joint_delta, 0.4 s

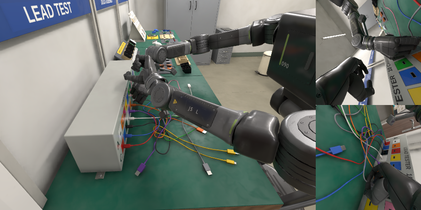R joints 76 32 -71 77 75 -54 -53, 644 -121 23, 46 -17 -87, 12 98 -13, 0, tips 18 38 107, 20 49 107, 6 44 66, -10 42 59, -22 41 53. L joints 85 28 -90 81 47 18 -46, 660 -49 207, 89 -45 1, 44 87 -22, 10, tips 17 -29 106, 18 -65 108, 6 -43 74, -10 -40 66, -21 -39 60. Torso joints 221. Base. Camera 569 512 431, -2 -83 -56, -100 4 -2

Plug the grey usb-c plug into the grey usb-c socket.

R501496501492503500494500t500503498i500497498m500500500r500499500l500500501 L500499499499500501501501t500500500i500501500m500500500r500500500l500500500 B500500500
